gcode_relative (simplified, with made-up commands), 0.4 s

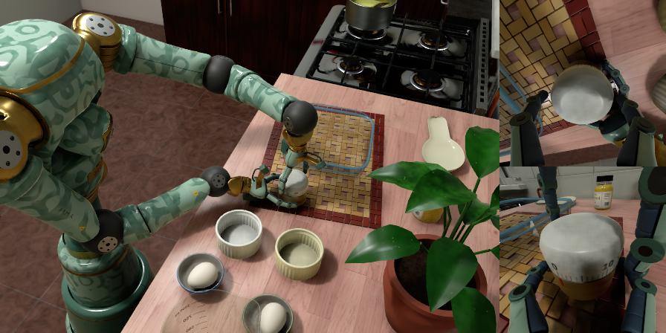R 457 146 25, 89 36 -29, 38 -93 0, 73, tips 0 -42 96, 0 42 97. L 463 147 60, 0 0 -100, -44 -90 0, 74, tips 0 42 97, 0 -42 97. Camera 546 -549 776, -18 69 -70, 97 26 1

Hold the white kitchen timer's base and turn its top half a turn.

T1 G91 G1 X1.6 Y0.1 Z-0.6 A0.0 B0.0 C0.0 S62.4
T1 M100 (thumb) 0.0 2.6 0.2
T1 M100 (index) 0.0 -6.4 -0.2
T2 G91 G1 X-0.5 Y0.5 Z-2.4 A0.0 B0.0 C0.0 S63.2
T2 M100 (thumb) 0.0 -2.3 -0.6
T2 M100 (index) 0.0 5.6 0.1
